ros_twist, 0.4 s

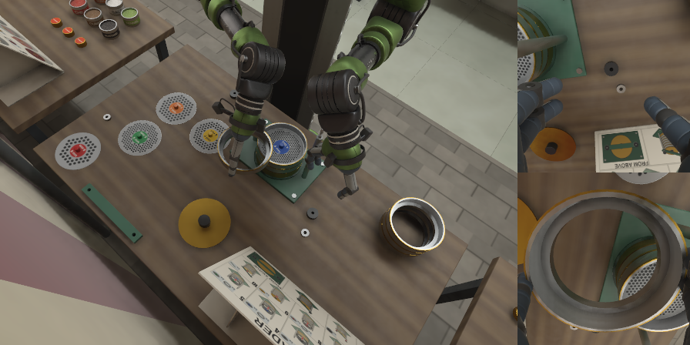R 377 -4 143, 0 0 -100, -100 4 0, 126, tips 0 -77 144, 12 77 145, -12 77 145. L 405 214 188, 0 -1 -100, 56 83 0, 79, tips 0 49 146, 12 -47 147, -12 -47 147. Base. Camera 788 147 851, -45 -12 -89, -35 93 6

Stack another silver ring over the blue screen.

right_twist: {linear: {x: -0.128, y: 0.127, z: -0.010}, angular: {x: 0.00, y: -0.02, z: 0.33}}
right_gripper: {position: 0.122}
right_thumb: {thumb_x: 0.000, thumb_y: 0.000, thumb_z: 0.000}
right_index: {index_x: 0.000, index_y: 0.000, index_z: 0.000}
right_middle: {middle_x: 0.000, middle_y: 0.000, middle_z: 0.000}
left_twist: {linear: {x: -0.008, y: 0.242, z: -0.037}, angular: {x: -0.02, y: 0.02, z: 0.10}}
left_gripper: {position: 0.098}
left_thumb: {thumb_x: 0.000, thumb_y: 0.022, thumb_z: 0.000}
left_index: {index_x: 0.000, index_y: -0.022, index_z: 0.001}
left_middle: {middle_x: 0.000, middle_y: -0.022, middle_z: 0.000}
cmd_vel: {linear: {x: 0.000, y: 0.000}, angular: {z: 0.000}}
